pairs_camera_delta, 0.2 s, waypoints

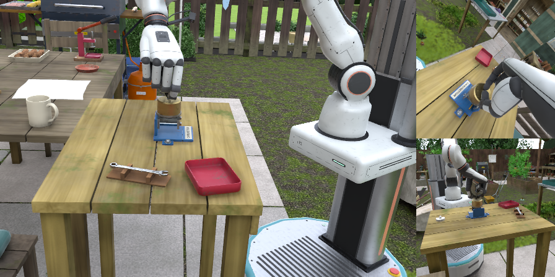R -110 -110 1146, -8 92 39, 32 40 -86, 0, tips 24 53 155, 26 78 156, 9 64 89, -14 60 80, -31 59 73. Base. Camera 477, 6 -91 -40

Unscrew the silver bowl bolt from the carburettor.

position x=+0 y=+2 z=+1 rotation rx=+1.1 ry=-6.0 rz=-3.7 thumb thumb_x=+1 thumb_y=+6 thumb_z=-3 index index_x=+1 index_y=-5 index_z=-2 middle middle_x=+0 middle_y=+0 middle_z=+0 ring ring_x=+0 ring_y=+0 ring_z=-1 little little_x=+1 little_y=+0 little_z=+1 | base forward=+0 left=+0 turn_left=+0.0
